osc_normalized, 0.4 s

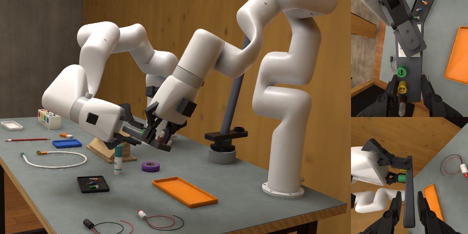R 506 173 194, -49 84 -25, 35 -7 -94, 32. L 493 257 205, 34 -25 -91, -94 -10 -33, 45. Camera 1126 1118 454, -61 -77 -18, -79 62 5

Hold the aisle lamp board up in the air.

[-0.009, 0.017, -0.006, 0.000, 0.000, 0.000, 0.28, 0.000, 0.000, 0.000, 0.000, 0.000, 0.000, 0.20]
